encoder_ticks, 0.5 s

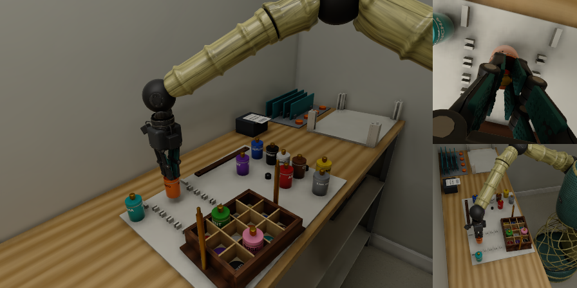R joints 120 -5 46 74 -42 -61 51, 807 191 980, 1 1 -100, 4 -100 -1, 11. Torso joints 625. Base. Camera 186 482 1390, 71 -54 -44, -63 -78 -6
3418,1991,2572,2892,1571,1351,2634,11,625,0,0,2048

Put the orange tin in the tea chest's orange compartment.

3530,2069,2571,3112,1564,1414,2700,0,625,0,0,2048
